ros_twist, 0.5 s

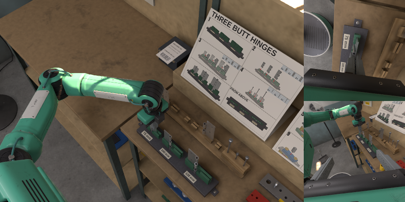R 374 -251 315, 22 90 -38, 96 -26 -5, 110. L 552 226 88, 0 0 -100, 100 5 0, 1. Base. Camera 174 -311 1227, 32 46 -83, 77 -64 -5

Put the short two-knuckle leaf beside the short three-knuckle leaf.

right_twist: {linear: {x: 0.000, y: 0.000, z: 0.000}, angular: {x: 0.00, y: 0.00, z: 0.00}}
right_gripper: {position: 0.110}
left_twist: {linear: {x: 0.000, y: 0.000, z: 0.000}, angular: {x: -0.01, y: 0.00, z: 0.00}}
left_gripper: {position: 0.022}
cmd_vel: {linear: {x: 0.000, y: 0.000}, angular: {z: 0.000}}
